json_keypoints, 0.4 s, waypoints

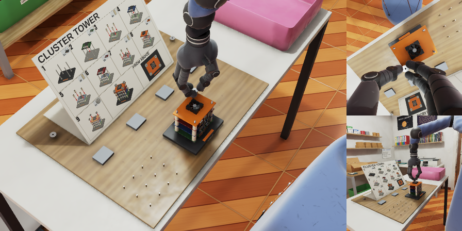R 589 -79 140, 0 -1 -100, 25 97 -1, 4, tips 0 -14 176, 15 13 178, -15 12 178. Camera -79 463 1088, 51 -35 -78, -57 -82 0
{"arm": {"points": [589.4, -77.6, 259.8, 585.9, -90.5, 140.0, 592.0, -66.9, 139.7], "thumb": [0.0, -14.5, 176.4], "index": [15.2, 12.6, 177.7], "middle": [-15.2, 12.2, 177.6]}}

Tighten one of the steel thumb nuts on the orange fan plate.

{"arm": {"points": [589.3, -77.9, 264.3, 582.9, -87.3, 144.4, 593.7, -69.9, 144.2], "thumb": [0.0, -12.4, 175.6], "index": [15.2, 12.0, 177.6], "middle": [-15.2, 9.1, 176.4]}}
